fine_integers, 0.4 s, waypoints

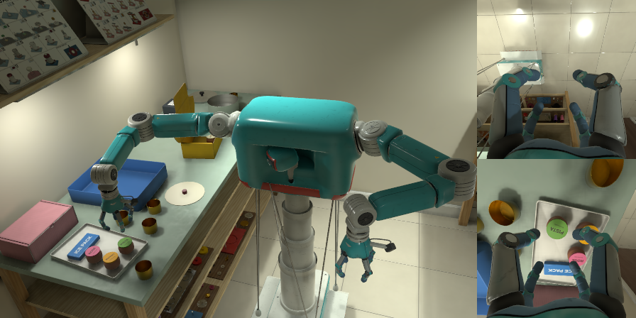R 406 -563 141, 0 0 -100, 77 -63 0, 68, tips 0 -41 123, 40 0 123, 0 40 123, -40 0 123. L 432 268 171, -1 0 -100, 72 69 0, 68, tips 0 41 123, 41 0 123, 0 -40 123, -40 0 123. Base. Camera 1320 311 1084, -79 -33 -52, -34 94 -8
40570,-56285,14053,-28398,-13418,4,6778,0,-4104,12303,4028,0,12299,0,4014,12334,-4042,0,12304,43166,26805,17097,-12325,-28825,2,6796,0,4091,12270,4096,0,12251,0,-4044,12301,-4049,0,12288,0,0,0

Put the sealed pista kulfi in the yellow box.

40853,-55926,3374,-29414,-11060,-48,6800,0,-4080,12299,4071,0,12303,0,4047,12338,-4018,0,12309,43187,26792,17083,-12326,-28819,5,6808,0,4130,12264,4175,0,12229,0,-4064,12279,-4081,0,12291,-16,0,0
